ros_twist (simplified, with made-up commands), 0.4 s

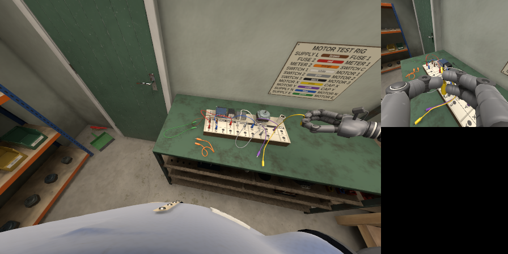R 614 -431 309, 50 77 -39, 83 -56 -6, 0, tips 0 -14 159, 15 4 160, -15 13 161. Base. Camera 126 5 753, 61 12 -79, 19 -98 -1

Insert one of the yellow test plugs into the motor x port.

twist: {linear: {x: 0.129, y: 0.029, z: -0.139}, angular: {x: 0.21, y: -0.07, z: 0.03}}
gripper: {position: 0.000}
thumb: {thumb_x: 0.000, thumb_y: 0.000, thumb_z: 0.000}
index: {index_x: 0.000, index_y: 0.000, index_z: 0.000}
middle: {middle_x: 0.000, middle_y: 0.000, middle_z: 0.000}
cmd_vel: {linear: {x: 0.000, y: 0.000}, angular: {z: -0.002}}
